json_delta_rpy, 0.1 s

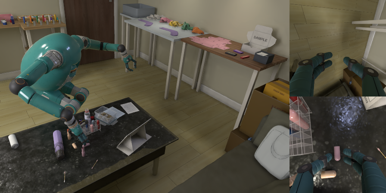R 427 -532 461, 30 19 -93, 70 -71 8, 27, tips 0 -23 145, 12 22 147, -12 22 146. L 560 413 575, 47 19 -86, 67 56 48, 27, tips 0 23 145, 12 -21 146, -12 -21 146. Base. Camera 896 -1522 1438, -9 85 -51, 99 14 6

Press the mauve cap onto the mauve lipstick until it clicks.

{"right": {"position": {"x": -0.6, "y": -0.6, "z": -0.3}, "rotation": {"roll": 0.6, "pitch": -1.0, "yaw": 0.2}}}
